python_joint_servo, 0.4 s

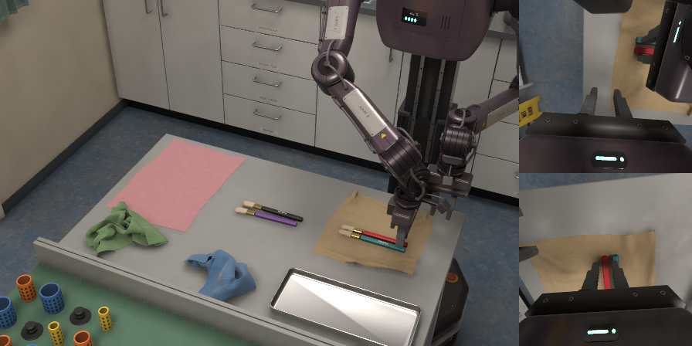R joints 53 -5 -83 51 -72 -33 48, 438 72 867, 0 0 -100, 100 0 0, 24. L joints -17 11 -27 115 33 -88 -5, 352 146 911, 11 0 -99, 0 -100 0, 30. Torso joints 900. Base. Camera 1717 273 2069, -71 -33 -62, -42 91 -1
right.servo_j([0.933, -0.083, -1.456, 0.894, -1.250, -0.585, 0.846])
right.gripper.move(0.024)
left.servo_j([-0.297, 0.201, -0.464, 1.999, 0.583, -1.541, -0.084])
left.gripper.move(0.030)
torso.move(0.900)
base.move(0.000, 0.000, 0.000)

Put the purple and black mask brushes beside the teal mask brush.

right.servo_j([0.953, -0.028, -1.421, 1.004, -1.333, -0.599, 0.911])
right.gripper.move(0.034)
